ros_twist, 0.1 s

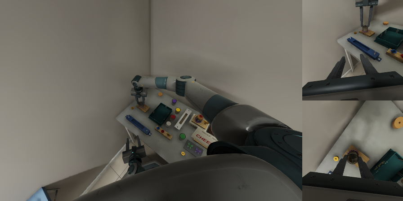R 681 -88 66, 0 -1 -100, -41 -91 1, 44. L 373 39 78, 81 0 -58, 0 -100 0, 60. Base. Camera 126 -22 816, 58 -18 -79, -29 -96 0

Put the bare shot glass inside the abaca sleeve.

right_twist: {linear: {x: 0.000, y: 0.000, z: 0.000}, angular: {x: -0.04, y: 0.01, z: 0.00}}
right_gripper: {position: 0.038}
left_twist: {linear: {x: 0.000, y: 0.000, z: 0.000}, angular: {x: 0.00, y: 0.00, z: 0.00}}
left_gripper: {position: 0.060}
cmd_vel: {linear: {x: 0.000, y: 0.000}, angular: {z: 0.00}}
